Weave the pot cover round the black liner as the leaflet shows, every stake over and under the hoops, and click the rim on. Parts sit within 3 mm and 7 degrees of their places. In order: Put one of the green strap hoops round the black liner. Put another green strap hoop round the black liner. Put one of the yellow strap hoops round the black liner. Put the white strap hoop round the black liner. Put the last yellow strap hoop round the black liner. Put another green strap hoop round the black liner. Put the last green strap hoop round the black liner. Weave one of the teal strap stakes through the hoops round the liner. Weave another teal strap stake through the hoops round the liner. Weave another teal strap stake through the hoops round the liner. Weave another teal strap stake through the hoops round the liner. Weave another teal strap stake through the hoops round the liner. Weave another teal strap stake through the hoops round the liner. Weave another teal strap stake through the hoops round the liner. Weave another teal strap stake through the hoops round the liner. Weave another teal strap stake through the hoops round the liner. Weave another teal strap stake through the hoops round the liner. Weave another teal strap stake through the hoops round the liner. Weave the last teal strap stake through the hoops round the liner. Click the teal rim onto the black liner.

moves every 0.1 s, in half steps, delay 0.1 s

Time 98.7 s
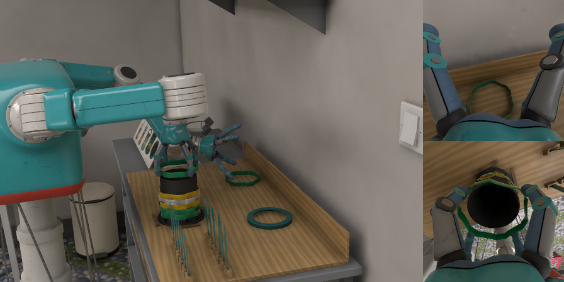C517 R470634609500600501418501443105t500440624i563500623m500558623r438500623e480567539 L516644675598514489502430429126t500594609i594500610m500406609r406500610e422591720

R499524498
R498526501
R497534500
R499532498
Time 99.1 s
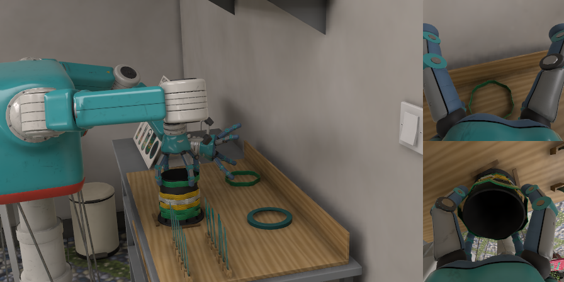C517 R470642609500600501417501444105t500440624i563500623m500558623r438500623e481571539 L516644675598514489502430429126t500594609i594500610m500406609r406500610e422591720

R499522498
R497510500i490501501r510501501
Ri490501501r510501501
Ri490501501r510501501
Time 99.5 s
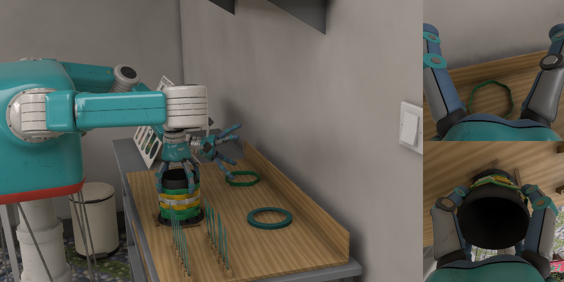C517 R470645609500600501417501444105t500440624i563500622m500559623r438500623e481573539 L516644674598514489502430429126t500594609i594500610m500406609r406500610e422591720

Rr510501501
Ri492500501m500495501r508500501
Ri497500500m500498500r503500500
Rt500499500i501500500m500501500r499500500
Rt500497500i502500500m500502500r498500500
Rt500496500i503500500m500503500r497500500
Rt500495500i504500500m500505500r496500500
Rt500491500i508500501m500514500r491500501
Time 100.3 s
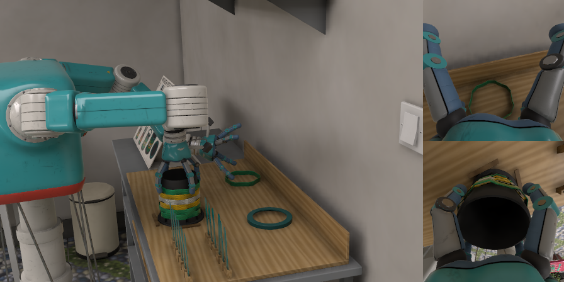C517 R470645609501600501417501444111t500437624i566500622m500561623r436500622e481573539 L516644674598514489502430429126t500594609i594500610m500406609r406500610e422591720

Ri506500501m500512500
Rt500495499m500507500r496500501
Rt500498499
Ri499500500r501500500
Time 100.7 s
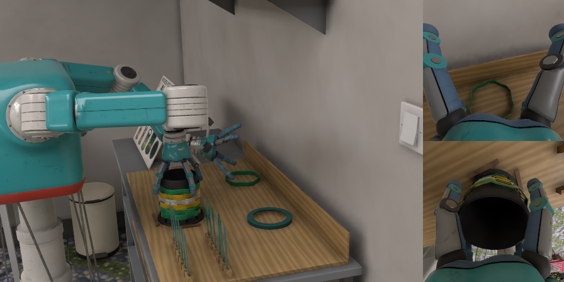C517 R470645609501600501417501444126t500429624i573500623m500573623r427500623e481573539 L516644674598514489502430429126t500594609i594500610m500406609r406500610e422591720

hold
R499494498
R499478498
R497458500
R499446498
